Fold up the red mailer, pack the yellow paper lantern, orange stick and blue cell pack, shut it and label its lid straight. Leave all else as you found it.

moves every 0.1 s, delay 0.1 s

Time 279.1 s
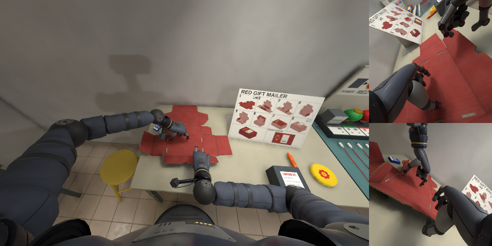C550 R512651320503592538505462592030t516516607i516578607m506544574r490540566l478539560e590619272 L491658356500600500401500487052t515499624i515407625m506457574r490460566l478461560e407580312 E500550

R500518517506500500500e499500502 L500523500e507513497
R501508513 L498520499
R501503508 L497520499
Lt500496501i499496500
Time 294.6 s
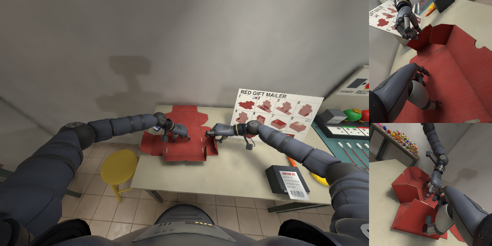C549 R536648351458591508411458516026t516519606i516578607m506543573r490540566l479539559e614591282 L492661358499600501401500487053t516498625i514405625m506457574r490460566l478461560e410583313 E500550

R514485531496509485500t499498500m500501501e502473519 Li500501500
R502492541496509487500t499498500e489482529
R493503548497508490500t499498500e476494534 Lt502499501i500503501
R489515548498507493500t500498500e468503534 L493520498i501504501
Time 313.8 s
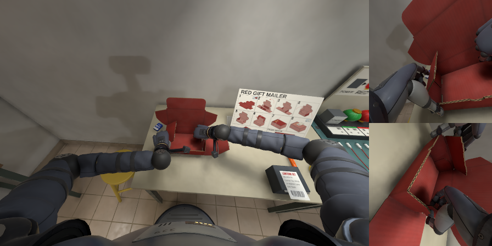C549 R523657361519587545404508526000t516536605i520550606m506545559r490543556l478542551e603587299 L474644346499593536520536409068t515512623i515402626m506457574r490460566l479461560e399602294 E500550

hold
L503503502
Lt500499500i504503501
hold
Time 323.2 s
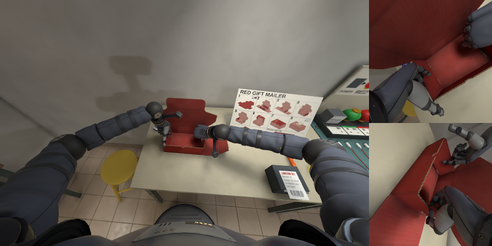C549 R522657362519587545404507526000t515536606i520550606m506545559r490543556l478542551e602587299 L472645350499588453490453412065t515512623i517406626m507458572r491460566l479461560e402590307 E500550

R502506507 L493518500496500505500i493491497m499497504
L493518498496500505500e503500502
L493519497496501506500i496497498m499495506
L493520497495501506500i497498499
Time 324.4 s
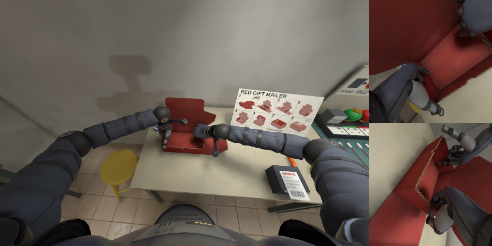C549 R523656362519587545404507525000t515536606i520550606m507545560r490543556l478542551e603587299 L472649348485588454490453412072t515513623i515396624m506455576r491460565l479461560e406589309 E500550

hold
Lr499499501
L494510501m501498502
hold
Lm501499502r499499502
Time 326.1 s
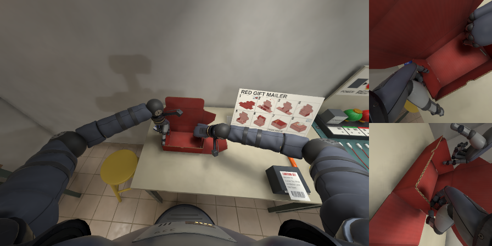C549 R523656363518587546403507525000t515536606i520550606m506545560r490543556l478542551e603587298 L472643350500586450493450414072t515512623i517394624m507456575r490459566l478461560e403588307 E500550

Lm499500500
hold
Li497500499
hold
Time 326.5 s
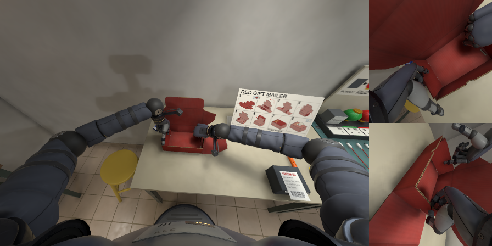C549 R522656363518587546403507525000t515536606i520550606m506545560r490543556l478542551e602587298 L471642350499586450493450414072t515512623i516395624m506457574r490460566l479461560e403587307 E500550

hold
hold
hold
Li497501500
Li497503501
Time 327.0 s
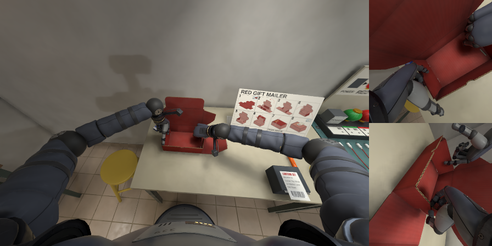C549 R522656363518587546403507525000t515536606i520550606m506545560r490543556l478542551e603587298 L471642350499587450493450414072t515512623i515394623m506457574r490460566l479461560e403587307 E500550

Li498505501
Li498506501
Li498506501
L498504503500499498500i498505501
L496508505500498496500i499506502
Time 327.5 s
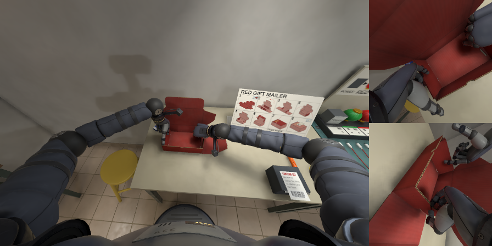C549 R522656363518587546403507525000t515536606i520550606m506545560r490543556l478542551e603587298 L471642350499587450493450414070t515512623i515398624m506457574r490460566l479461560e403587307 E500550

L495510503499499499500i499505501
L497511500499501504500i499504501
L498512498500503508500
L498514497500505510500
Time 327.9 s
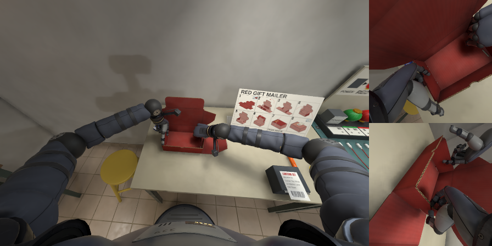C549 R523656363518587546403507525000t515536606i520550606m506545560r490543556l478542551e603587299 L471645351500587451492451413067t515513623i515405626m506457574r490460566l479461560e403588306 E500550

L498515496499505509500i499500500
L498517495497503507500
L498518494496501503500i498498499m499498502
L497519494495500500500i497497499m499498502
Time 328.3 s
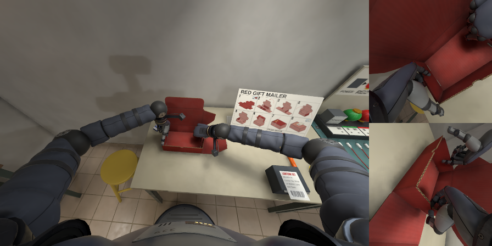C549 R523656363518587546403507525000t515536606i520550606m506545560r490543556l478542551e602587299 L470646352487588455492454412065t515513622i517407627m507458573r490460566l479461560e406588309 E500550

L497521493i497496499
L498522492i497495499
L498522492
L498522492493500502500i497494498m499497503
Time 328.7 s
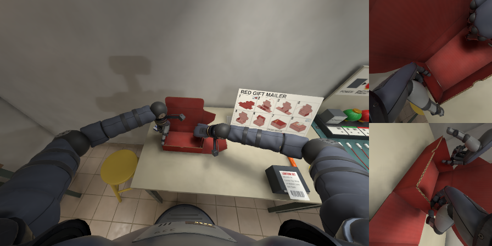C549 R523656363518587546403507525000t515536606i520550606m506546560r490543556l478542551e602587299 L470646353488589456492456411065t515513622i516408627m507459572r490460566l479461560e405588309 E500550

Li496494498
Li496493498m498496504
hold
Li495492498m498495504
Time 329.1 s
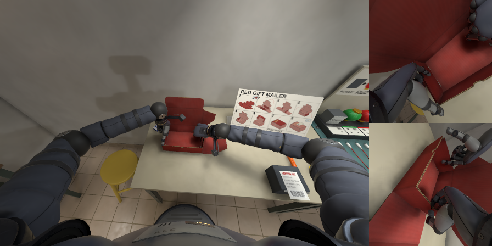C549 R523656364518587546403507525000t515536606i520550606m506546560r490543556l478542551e602587300 L470646353488590457493456410065t515513622i517407627m507458572r490460566l479461560e405588309 E500550

L498524491m499495505
L498526491i494492497m499495505
L498527491
Li494492497m499494506
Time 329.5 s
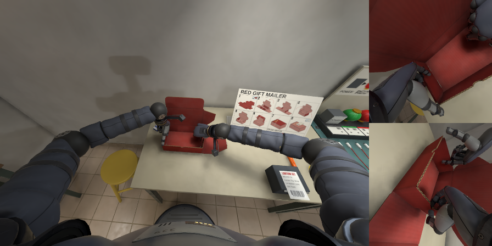C549 R523656364518587546403507525000t515536606i520551606m506545560r490543556l478542551e602587300 L470646353488590458493457410066t515513622i517406626m506458572r490460566l479461560e405588309 E500550

Li493492497
hold
Lm499494507
Lm498494507
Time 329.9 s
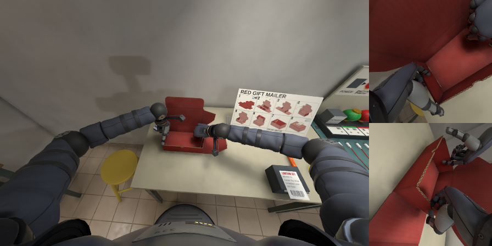C549 R523656364518587546403507525000t515536606i520551606m506545561r490543556l478542551e602587300 L470646353489590459493458410067t515513622i516404626m507457573r490460566l479461560e405588309 E500550

Li493494498m498493507
Ri503484487 Li493495498
hold
Li492496498
Lm499493507
hold
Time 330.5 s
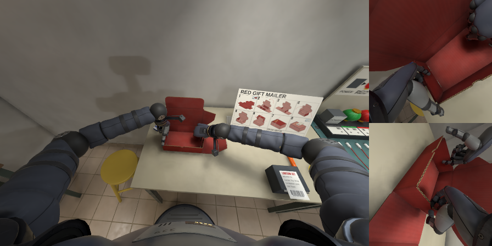C549 R523656364518587546403507525000t515536606i520551606m506545561r490543556l478542551e602587300 L470646353489591459493458409067t515513623i516404626m506457574r490460566l479461560e405588309 E500550

hold
R501508504 L499513499494501501500i492497498
R500508506500500500500 L500501503497500500500
R501508506 L501497505493498496500i492499498e500496502
L502496503488496493500m499496504e501496502
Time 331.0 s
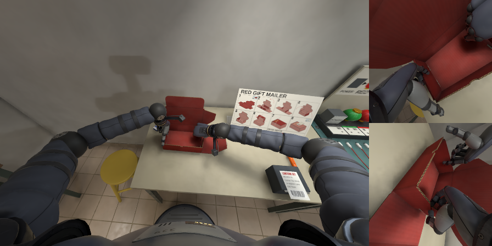C549 R522656364517587547403506525000t515536606i520550606m506546560r490543556l478542551e602587299 L471645352491591459492459409072t515513623i514399624m506452579r490460566l479461560e404588307 E500550

L500495501491497495500i496503500m499498502e501497502
R502508502 L498496501496499499500i498504501m500500501
L498498502i498506502m500504497
L499500502499500501500i498507502m501504496
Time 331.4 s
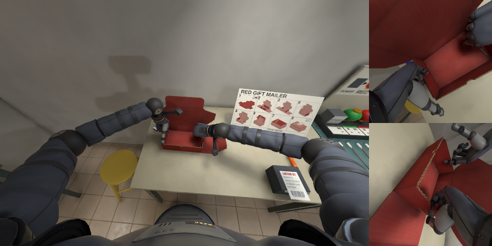C549 R522656364517587547403506525000t515536606i520550606m506546560r490543556l478542551e602587299 L471643351498587451492451413073t515513623i512398624m505450581r490460566l479461560e403587308 E500550

Li499508502m501503496
hold
Li500505501m500501499
R503508502 L500501501i500503500m500502498
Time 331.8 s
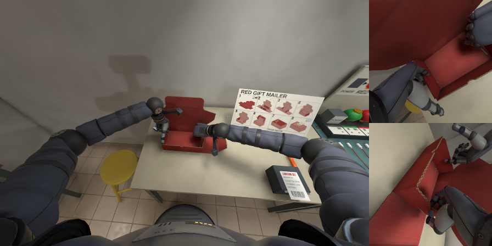C549 R522656364517587547403506525000t515536606i520550606m506546560r490543556l478542551e602587299 L471642352497587450492450414069t515512623i513403626m506454576r490460566l479461560e404587308 E500550

Li500502500
hold
Li501500500
hold
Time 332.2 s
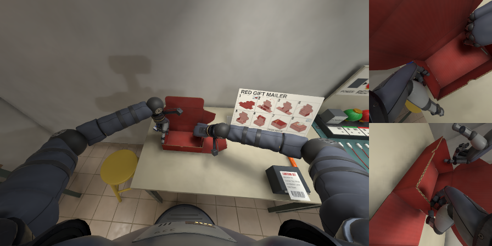C549 R522656364517587547403506525000t515536606i520550606m506546560r490543556l478542551e602587299 L471642352497587450492450414067t515513623i514405626m506456574r490460566l479461560e404587308 E500550

hold
hold
hold
hold
L499505503499499498500
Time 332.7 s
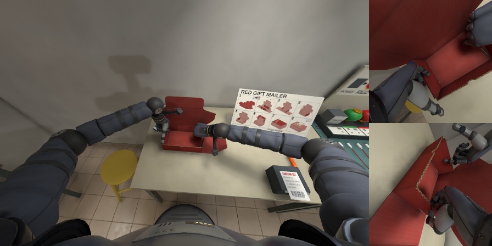C549 R522656364517587547403506525000t515536606i520550606m506546560r490543556l478542551e602587299 L471642352497587450492450414067t515513623i515404626m506456574r490460566l479461560e404587308 E500550

L498508504499498497500
L498510502500499500500
L499511500500502503500
L499511499500504507500
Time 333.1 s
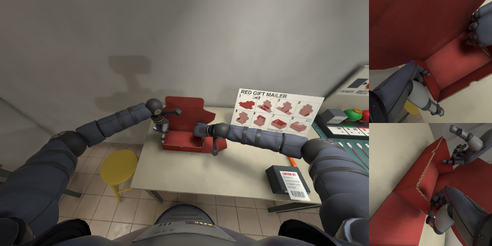C549 R522656364517587547403506525000t515536606i520550606m506546560r490543556l478542551e602587299 L470644352498587451492451413066t515513623i516406626m506457574r490460566l479461560e403588307 E500550

L499514498499505510500
L499516497498504509500
L499517496498503506500
L498518495
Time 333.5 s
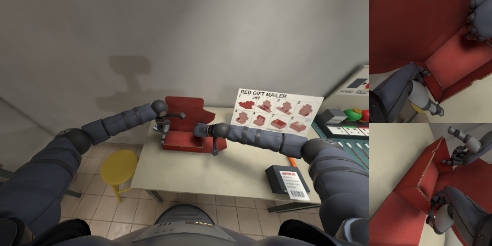C549 R522656364517586547403506525000t515536606i520550606m506546560r490543556l478542551e602587300 L470646353486588454492453412065t515513622i516407626m507458572r490460566l479461560e407587310 E500550

L498520494495500500500i498496499
L498522493m499498503
L498524492m499497505
L498525491i498496499m499496505
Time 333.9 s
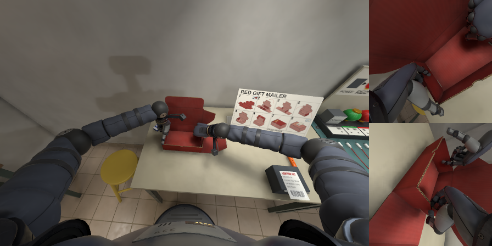C549 R522656365517586547403506525000t515536606i520550606m506546560r490543556l478542551e602587300 L470646354486589457492455411065t515513622i516407626m507459571r490460566l479461560e407587310 E500550

R502508502 Li498495499
Lm498495506
L497524492491501502500m498494506
Li497496499
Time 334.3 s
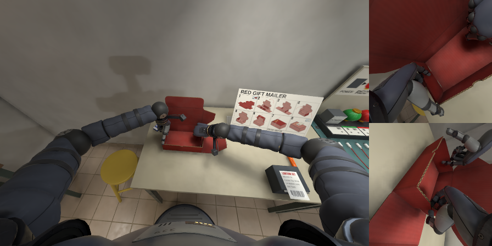C549 R522656365517586547403506525000t515536606i520550606m506546560r490543556l478542551e602587300 L470646354486590458492457410065t515513622i517406626m507459572r490460566l479461560e406588310 E500550

L498524492m499494506
Lm499494507
L498525492i496496499m499494506
L498527492i496496498
L498528492i495496498m499494506
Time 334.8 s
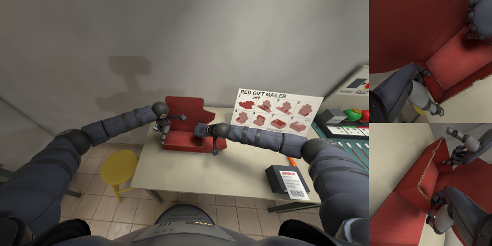C549 R522656365517586547403506525000t515536606i520550606m506546560r490543556l478542551e602587300 L470646354485590458492457410066t515513622i517405626m507458572r490460566l479461560e406588310 E500550

Li495495498
Lm498494507
Lm498493507
hold
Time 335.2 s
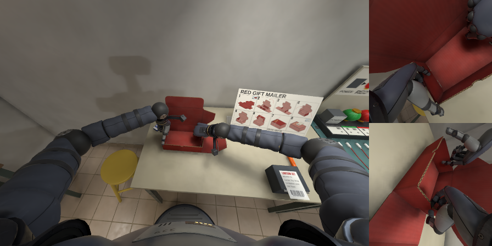C549 R523656365517586547403506525000t515536606i520550606m506546560r490543556l478542551e602587300 L470646354486590459492458410066t515513622i516405626m507458572r490460566l479461560e406588310 E500550

Li495496498
Lm498492508
hold
Li494497499
Lm499492508
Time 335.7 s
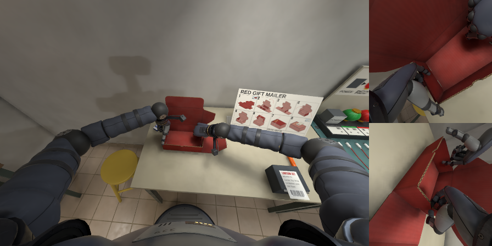C549 R523656365517586547403506525000t515536606i520550606m506546561r490543556l478542551e602587301 L470646354486590459492458409067t515513622i517404626m506458573r490460566l479461560e406588310 E500550

Li493498499m499491508
Lm499491509
hold
Li493499499m499491509
R501508503 L498526494490501502500
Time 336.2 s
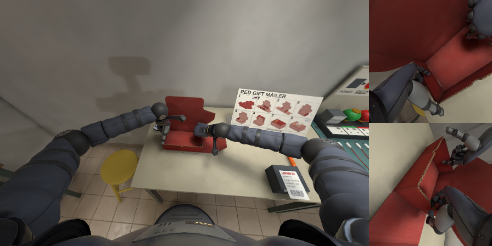C549 R523656365517586547403506525000t515536606i520550606m506546561r490543556l478542551e602587301 L470646354486590460492458409067t515513623i517403626m506457573r490460566l479461560e406588310 E500550

R501508504 L499514499494501501500i493499499
R500508506500500500500 L500501504497500500500i493499498
R501508506 L501497506492497496500
L502496504487496492500m499495504
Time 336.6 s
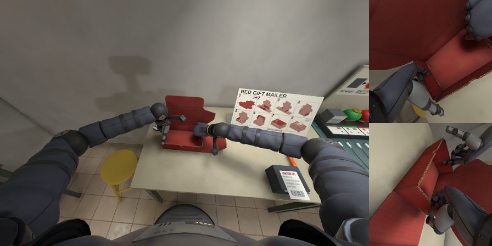C549 R522656365517586548403505524000t515536606i520550606m506546560r490543556l478542551e602587299 L470645353488591460492459409072t515513623i513400625m505450580r490460566l479461560e405587308 E500550

R503508502 L500495502490497494500i497502500m500498502
R502508502 L498495502495499499500i498504501m500501499
Li498506501m501505495
Li499506502m501506495
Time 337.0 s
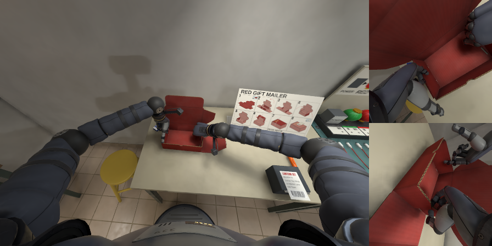C549 R522656365517586548403506524000t515536606i520550606m506546560r490543556l478542551e602587299 L471642353495587450492450414073t515513623i512400625m505449581r490460566l479461560e405587308 E500550

Li500506501m501505496
Li500505501
Li501504501m500502497
R503508502 L500501501500500501500
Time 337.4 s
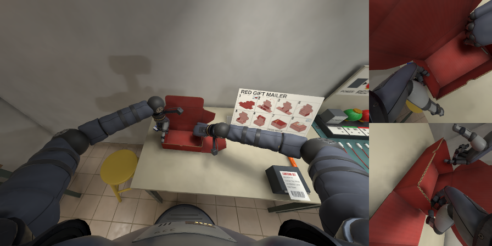C549 R522656365517586548403506525000t515536606i520550606m506546560r490543556l478542551e602587299 L470642353495587450492450414067t515512623i513405626m506455576r490460566l479461560e405587309 E500550

hold
Li501501500
Li501500500
Li501499500
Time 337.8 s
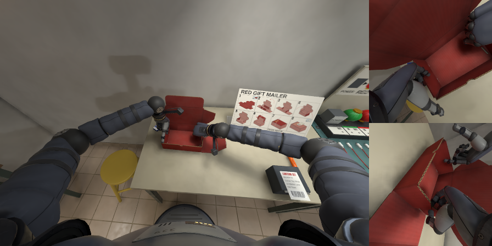C549 R522656365517586548403506525000t515536606i520550606m506546560r490543556l478542551e602587299 L470642353494587450492450414067t515513623i515406626m506456574r490460566l479461560e405587309 E500550

Li500498500
hold
Li499498499
L500502502i499497499
L499504504500500498500
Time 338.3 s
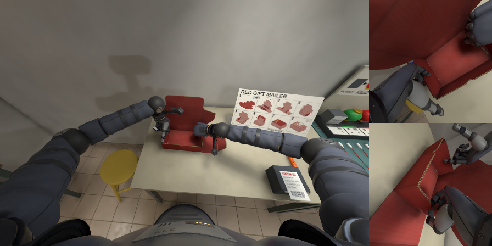C549 R522656365517586548403506525000t515536606i520550606m506546560r490543556l478542551e602587299 L470642353494587450492450414067t515513623i516405627m506456574r490460566l479461560e405587309 E500550

L497508506500500496500i499496499
L497510505500500499500
L498511502500502503500
L499511500500504507500e506497505
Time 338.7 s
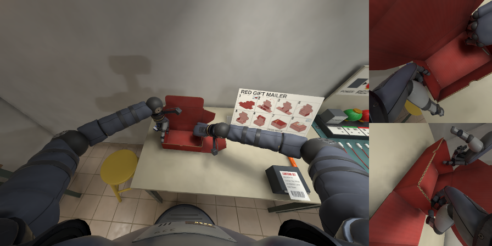C549 R522656365517586548403506525000t515536606i520550606m506546560r490543556l478542551e602587299 L470644354497587451490451414068t515513623i516403626m506456574r490460566l479461560e405588308 E500550

L499513498499505509500
L498515497499504509500m500499502
L498517496498503507500
L498518495i498498499
